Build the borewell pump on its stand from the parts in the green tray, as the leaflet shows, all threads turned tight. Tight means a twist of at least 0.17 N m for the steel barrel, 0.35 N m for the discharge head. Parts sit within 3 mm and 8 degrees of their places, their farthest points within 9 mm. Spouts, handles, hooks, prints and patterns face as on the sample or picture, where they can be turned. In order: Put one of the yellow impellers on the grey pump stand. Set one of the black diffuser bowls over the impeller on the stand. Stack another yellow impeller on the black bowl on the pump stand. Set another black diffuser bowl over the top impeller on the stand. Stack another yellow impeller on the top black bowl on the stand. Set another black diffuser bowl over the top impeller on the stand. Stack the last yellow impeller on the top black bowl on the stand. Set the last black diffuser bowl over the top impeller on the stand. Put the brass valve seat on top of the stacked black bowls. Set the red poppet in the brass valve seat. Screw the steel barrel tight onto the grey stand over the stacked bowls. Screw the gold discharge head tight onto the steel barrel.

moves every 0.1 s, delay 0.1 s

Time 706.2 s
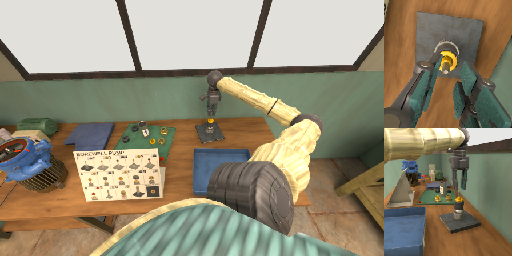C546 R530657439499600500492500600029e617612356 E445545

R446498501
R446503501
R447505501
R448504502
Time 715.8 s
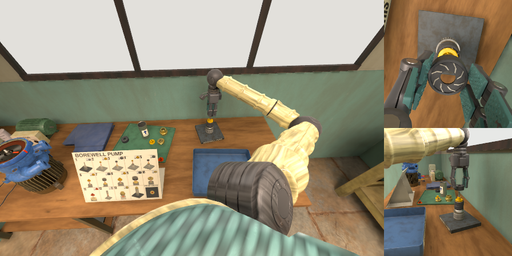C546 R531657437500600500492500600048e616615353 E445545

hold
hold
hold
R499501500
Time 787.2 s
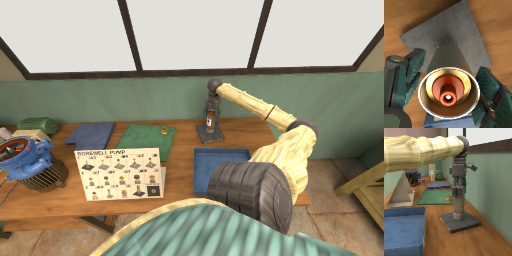C546 R533668440500600500591500459068e618620355 E445545

R500500499500450501500
R499500499500449501500
R499500499500449500500
R500500499500450500500e501491503
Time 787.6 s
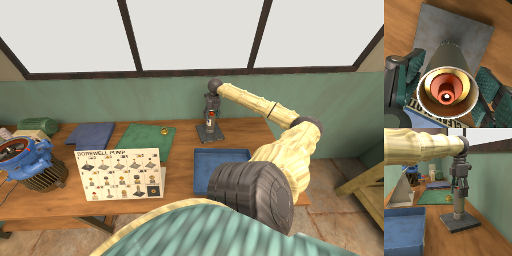C546 R533668440500600500594500535068e619614356 E445545

R500500499500450500500
R499500498500450500500
R499499498500450500500
R499499498500450500500e501493502
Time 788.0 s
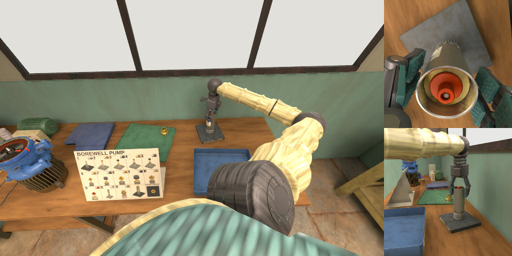C546 R532668440500600500543500590068e620610356 E445545

R499499498500449500500
R499500498500450500500
R499500498500449500500
R499500498500449500500
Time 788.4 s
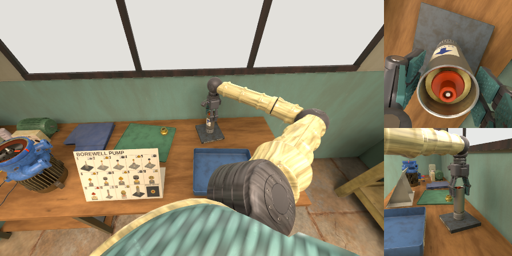C546 R532668439500600500467500594068e620606356 E445545

R498499499500449500500e499495503
R499500499500450500500
R499500498500450500500
R499500498500449500500
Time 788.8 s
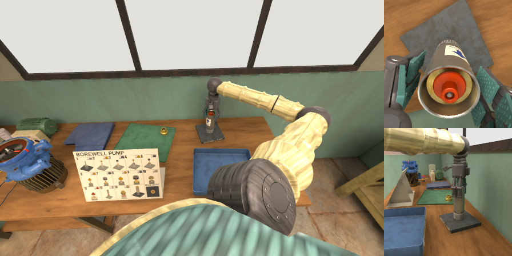C546 R532668438500600500410500544068e620603356 E445545

R499500499500452500500
R499500499500469500500
hold
hold
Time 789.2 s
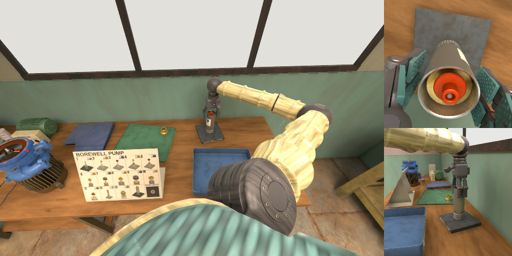C546 R531668438500600500401500488068e620601356 E445545

hold
R499500498500504500487
R499500498500510500500
R499500498500526500500
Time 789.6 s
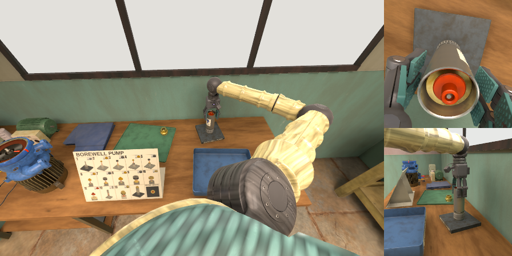C546 R531668438500600500400500492059e620601356 E445545

R500500498500543500500e498507500
R500500498500550500500
R500500498500550500500
R499500498500550500500
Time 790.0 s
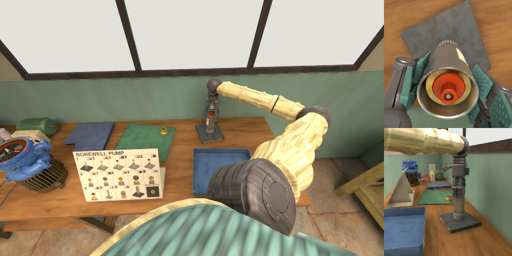C546 R531668438500600500415500553057e620603355 E445545

R499500498500550500500
R500500498500550500500e497509500
R500500498500551500500
R500500498500550500500
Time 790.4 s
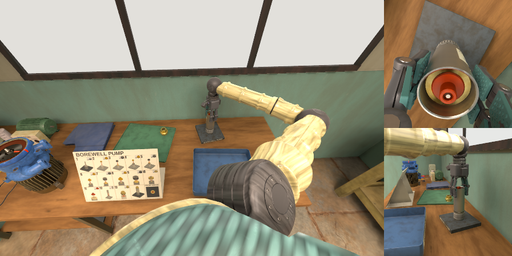C546 R531668438500600500476500597057e619606355 E445545

R500500498500550500500
R500500498500551500500
R499500498500550500500e496511500
R499500498499550500500
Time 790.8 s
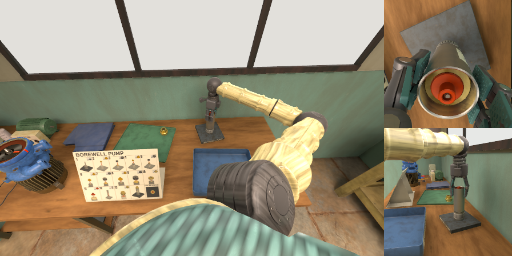C546 R531668438500600501551500586057e619609354 E445545

R499500498499550500500
R500500498500550500500
R500500498500550500500e496512499
R499500498500550499500
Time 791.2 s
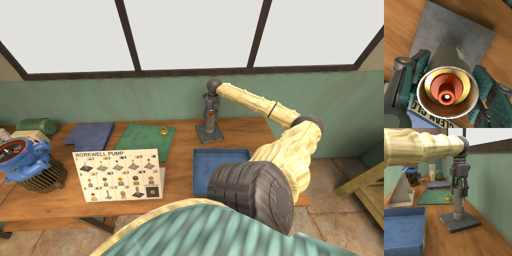C546 R531668437500600500597500525057e618614353 E445545

R499500498500550500500e494513500
R499500498500550500500
R499500498500550500500
R499500498500550500500e493516499
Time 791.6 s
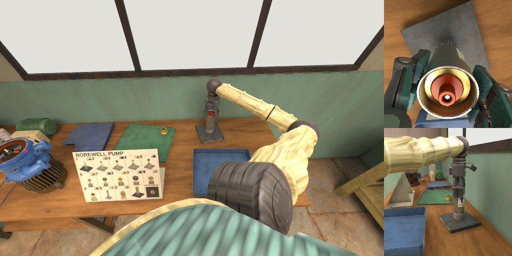C546 R531668437500600501587500451057e616619352 E445545

R499500498499547500500
R499500498499529500500
hold
R499500498500501500500
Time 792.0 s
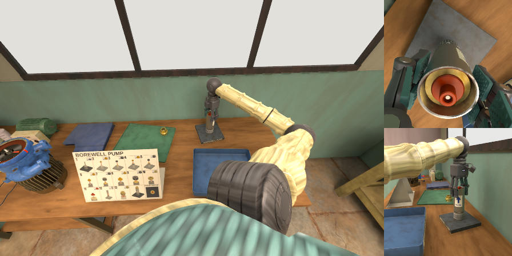C546 R531668437500600500549500413057e614624351 E445545

hold
hold
R499500498500521500500
R499500498500537500511
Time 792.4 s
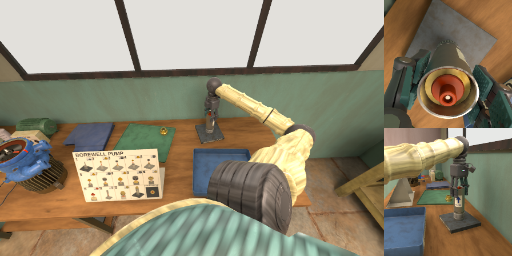C546 R531668437500600500544500410057e614624351 E445545

R499500498500516500500e500495503
R499500499500486500500e505480506
R499499500500465500500
R500500499500454500500
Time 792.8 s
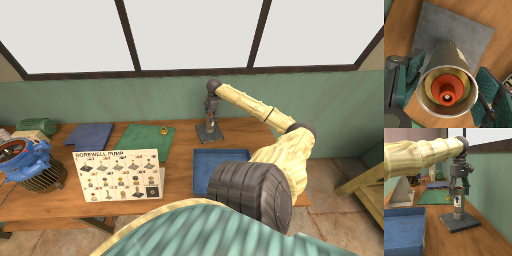C546 R531668437500600500537500407068e615623351 E445545

R500501499500450500500
R500501499499449500500
R500500500500449500500e501491504
R500501500500450501500
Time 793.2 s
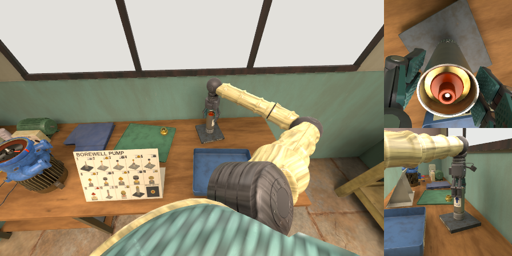C546 R531668438501600500591499459068e618615354 E445545

R500501500500450501500
R500500500500449500500
R500501499500449500500
R499501500500450500500
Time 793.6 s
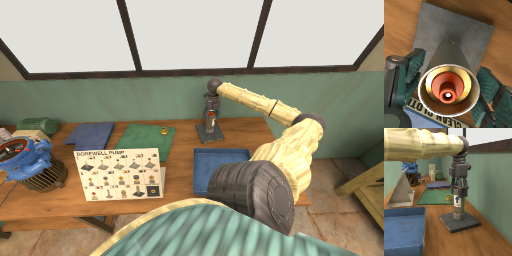C546 R532668439500600500594500535068e620611355 E445545

R500501500500450500500e499494503
R500500499500450500500
R500501499500450500500
R499501499500449500500
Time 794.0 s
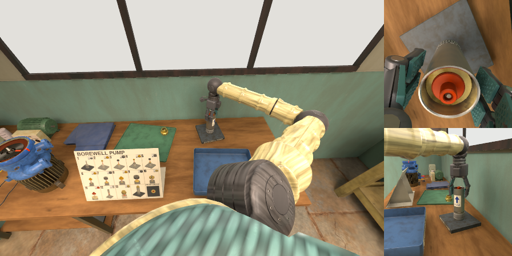C546 R532668439500600500543500590068e620608356 E445545

R499500499500449500500
R499499499500450500500
R499500499500450500500
R499500498500449500500e499497502
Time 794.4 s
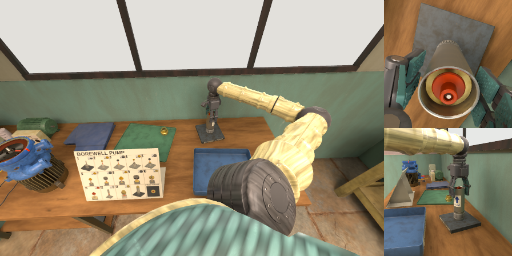C546 R532668439500600500467500594068e621604357 E445545

R500500498500449500500
R500500498500450500500
R499500498500450500500
R498499499500449500500
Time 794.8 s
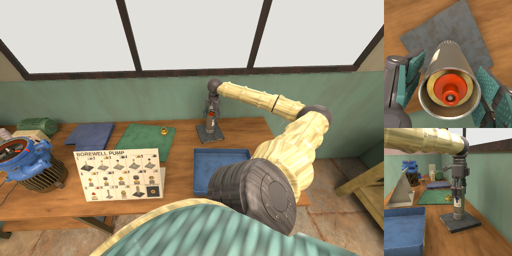C546 R532668439500600500410500543068e621602357 E445545

R499500499500452500500
R499500498500470500500
R499499498500489500500
hold
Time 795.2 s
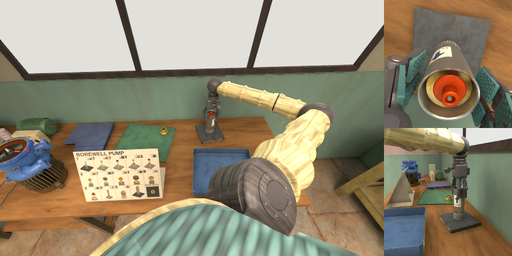C546 R531668438500600500401500488068e620600357 E445545

hold
hold
hold
R499500499500504500487
R498500499500510500500
